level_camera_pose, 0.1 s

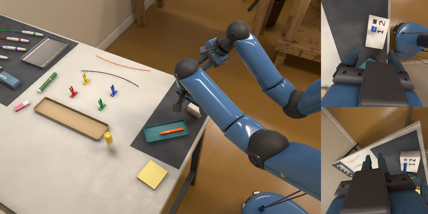R 145 721 784, -42 88 25, 51 45 -73, 22. L 100 762 616, 17 97 19, 74 0 -68, 82. Camera 1683, -2 78 62, 100 3 0
R536680446458588525551545427022 L525690404517597519574500432082

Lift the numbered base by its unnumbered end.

L526694405
